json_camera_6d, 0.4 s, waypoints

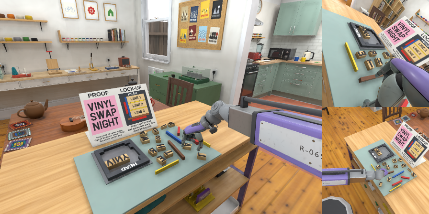R 140 188 793, -1 92 38, -93 -15 35, 37, tips 15 9 122, 15 86 123, 7 36 87, -8 31 78, -18 32 70. Base. Camera 550, 1 -92 -38
{"arm": {"position": [0.140, 0.188, 0.793], "rotation": [-0.378, 0.349, -0.858, -0.926, -0.152, 0.346], "gripper": 0.037, "thumb": [0.015, 0.009, 0.122], "index": [0.015, 0.086, 0.123], "middle": [0.007, 0.036, 0.087], "ring": [-0.008, 0.031, 0.078], "little": [-0.018, 0.032, 0.070]}, "base": [0.000, 0.000, 0.000]}

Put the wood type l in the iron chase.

{"arm": {"position": [0.202, 0.195, 0.803], "rotation": [-0.274, 0.365, -0.890, -0.961, -0.119, 0.248], "gripper": 0.036, "thumb": [0.015, 0.009, 0.122], "index": [0.015, 0.086, 0.122], "middle": [0.007, 0.037, 0.087], "ring": [-0.008, 0.031, 0.078], "little": [-0.018, 0.032, 0.071]}, "base": [-0.001, 0.001, 0.000]}
